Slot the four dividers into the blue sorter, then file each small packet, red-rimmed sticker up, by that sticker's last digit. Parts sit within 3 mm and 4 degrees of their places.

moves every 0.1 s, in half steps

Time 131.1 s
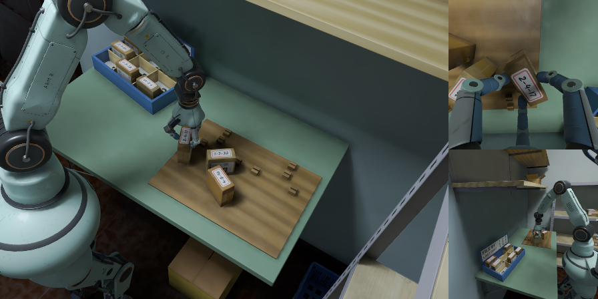C550 R493735453500600500458500591048t500469646i529517646m473514646e440607429

R474424517500490500500
R454428530500484500500m508500498
R433446546499480501500i490493497
R419464554499480501500
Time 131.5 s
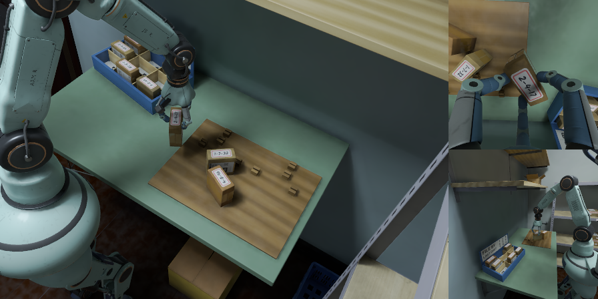C550 R484721460501600499448501585048t500469646i530516647m474514646e427600426

R416482557501480501500
R414492561501478501500i489495497m507497498
R416496565501478501500
R417496569501480501500
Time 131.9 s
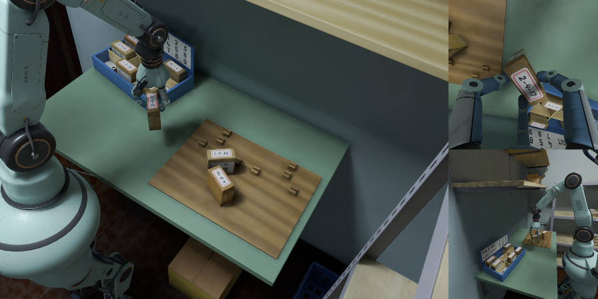C550 R465718473501600500435501576048t500469645i530517647m474514646e418598426

R421496571500480503500
R424496574500478503500
R427496579501478501500
R431496584501478501500i489494496
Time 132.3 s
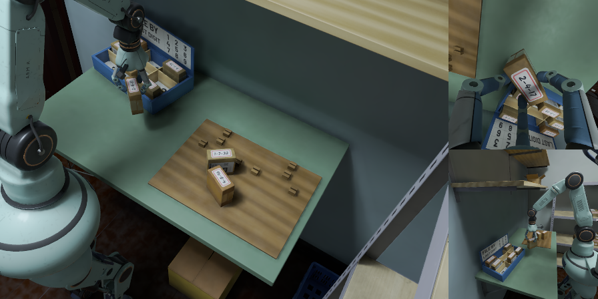C550 R449717489501600499424501565047t500469645i530517647m474513646e414598431

R434496587501480501500
R439496587501480501500
R443496591501478501500m508499498
R448496593501480501500
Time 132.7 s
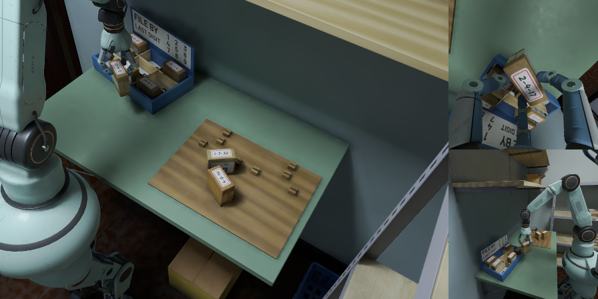C550 R435716508501600499415501552047t500469645i530517646m474513646e412602441

R452496597501480501500
R456496598501478501500
R460496597501478501500
R463496600501478501500
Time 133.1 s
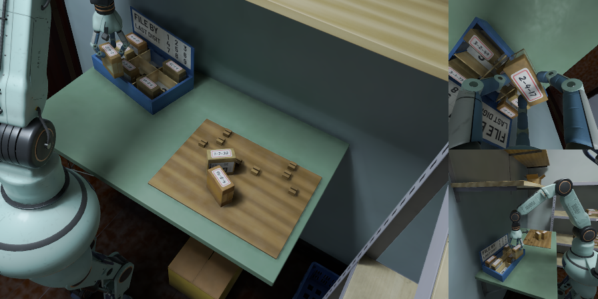C550 R425715529501600499407501538047t500469645i530517646m474513646e410609454

R467496601501480501500
R469500600501482501500i490493497
R469506597503486500500
R476520576501490499500
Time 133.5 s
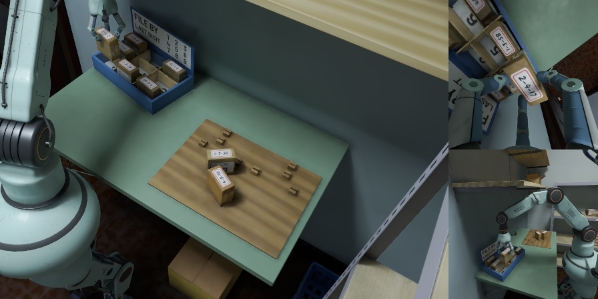C550 R419715548500600499403500526047t500469645i530516647m474513646e408621470

R487540541
R497544514
R501532501
R501518499
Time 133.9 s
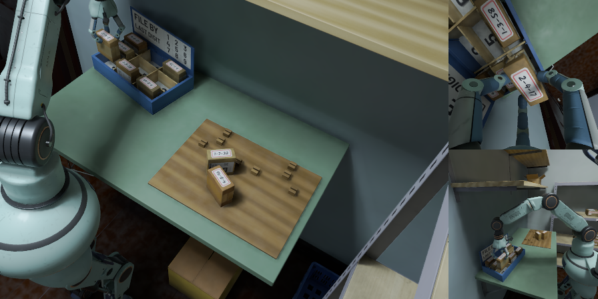C550 R416723556501600499403501523047t500469645i530516647m474514646e408628476

R500508500
R500502500
hold
hold
Rm508500498
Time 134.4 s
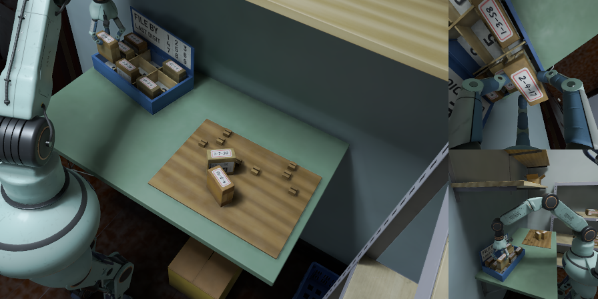C550 R416724556501600500403501523047t500469645i530516647m474514646e408628476

hold
Ri489495497m506497498
hold
R500506500
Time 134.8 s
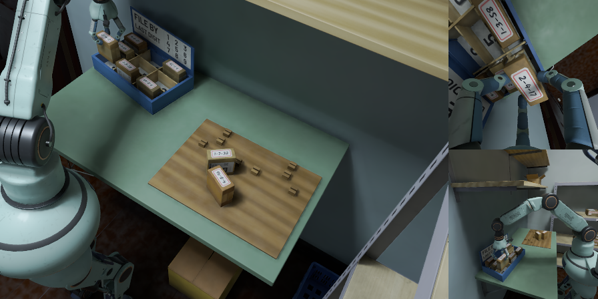C550 R416724556501600500403501523047t500469645i530517647m474513646e408628476

R500518500499500501500m507498498
R499536501m508499498
R500554503i490494497
R500560500
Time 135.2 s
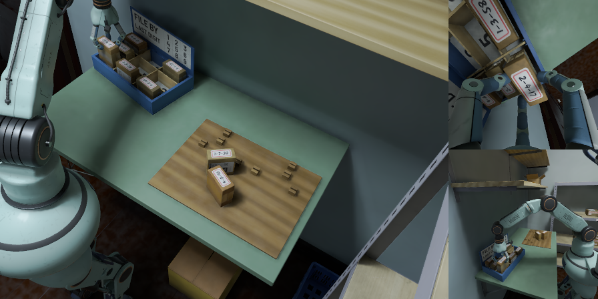C550 R416732557500600499403500523047t500469645i530517647m474513646e408632478

R500552500
R500536500
R500524500i490494497m507500498
R500512500
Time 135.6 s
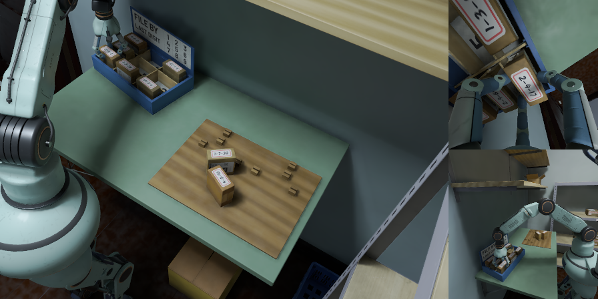C550 R416740557500600499403500523047t500469645i530517647m474513646e408635481

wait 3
Ri490493497
hold
hold
Rt500502499i495497498m504500499
Rt500501500i499500500m500500501
Rt500498500i502501500m498501500
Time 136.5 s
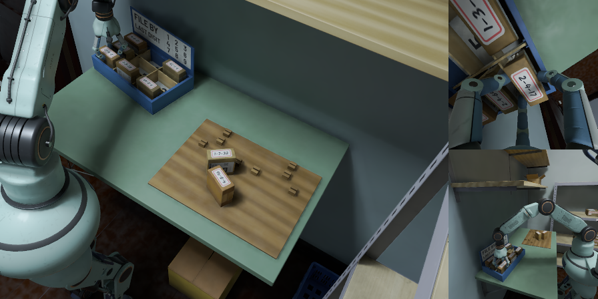C550 R416741557500600499403500523048t500469645i531517647m473513646e408635481

Rt500496500i503502500m497502500
Ri502501500
hold
Rt500501500
Rt500500501m497502501
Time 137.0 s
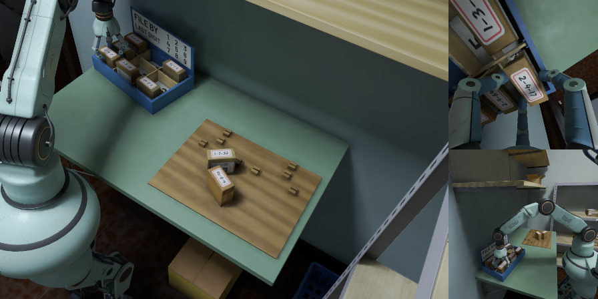C550 R416741556500600499403500523054t500465645i533518647m471515646e408635481

R500494500t500499501i499500500m497503501
R500482500
R501458499t500498500
R504434496500502500500m499501500
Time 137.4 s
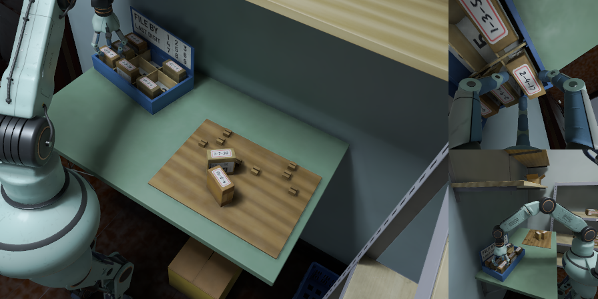C550 R416735556500600499403500523057t500464646i532518647m468517647e408633480

R517428480500510500500t500499500
R539440457500522500500
R553458443500530500500m500501500
R555474441500534500500
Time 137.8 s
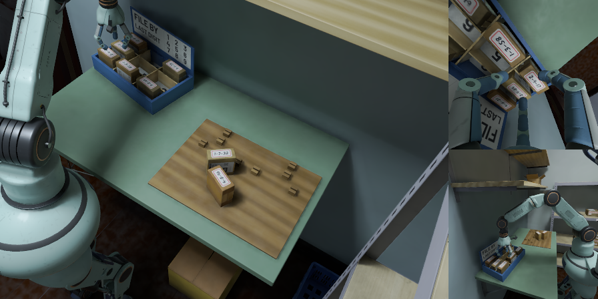C550 R423724549500600500407500536058t500463646i532518647m468518647e411623471

R553484443497536500500
R553490443497536500500
R553492443500536500500
R553492443500536500500
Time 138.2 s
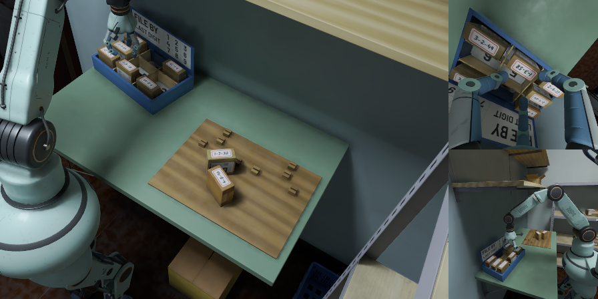C550 R437721534500600500423500563058t500463646i532518647m468519647e416616462

R553494443499536499500
R553498443499536499500
R555498441499536499500
R555496441500536500500
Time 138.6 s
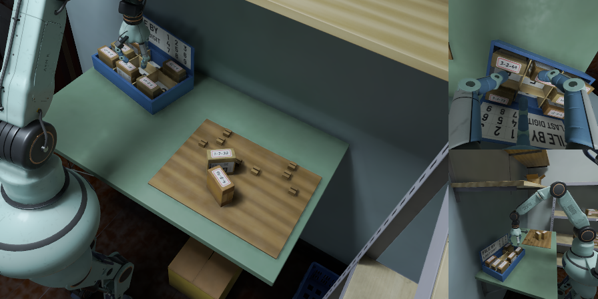C550 R449720522500600500443500582058t500463646i532518647m468519647e420611454

R553496443500536500500
R555498444499536499500
R555498441499536499500
R555496441500536500500
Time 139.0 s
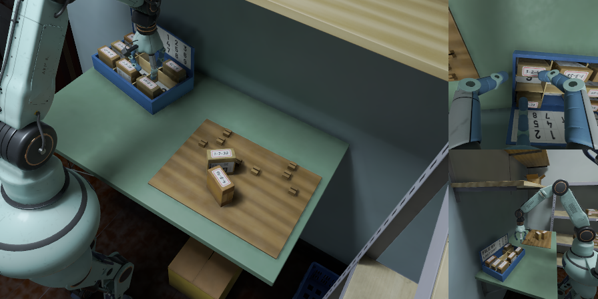C550 R460719509500600500467500595058t500463646i532518647m468519647e423608447

R555496441500538500500
R552498444499536499500
R553498443499536499500
R553498443499536499500
